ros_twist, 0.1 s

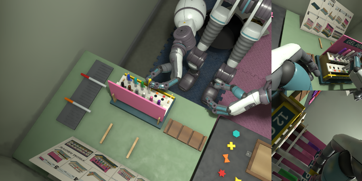R 552 -144 197, 87 -48 12, 48 88 3, 6, tips 21 45 153, 30 70 155, 6 72 155. L 441 86 163, -12 -88 -47, -95 -3 31, 40, tips 21 -28 153, 30 -88 155, 6 -88 154. Camera 927 47 1147, -30 -22 -93, -57 82 -1

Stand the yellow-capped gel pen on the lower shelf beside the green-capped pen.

right_twist: {linear: {x: 0.000, y: 0.000, z: -0.008}, angular: {x: 0.00, y: 0.00, z: 0.00}}
right_gripper: {position: 0.000}
right_thumb: {thumb_x: 0.000, thumb_y: 0.000, thumb_z: 0.000}
right_index: {index_x: 0.000, index_y: 0.000, index_z: 0.000}
right_middle: {middle_x: 0.000, middle_y: 0.000, middle_z: 0.000}
left_twist: {linear: {x: 0.000, y: 0.000, z: 0.000}, angular: {x: 0.00, y: 0.00, z: 0.00}}
left_gripper: {position: 0.040}
left_thumb: {thumb_x: 0.000, thumb_y: 0.000, thumb_z: 0.000}
left_index: {index_x: 0.000, index_y: 0.000, index_z: 0.000}
left_middle: {middle_x: 0.000, middle_y: 0.000, middle_z: 0.000}
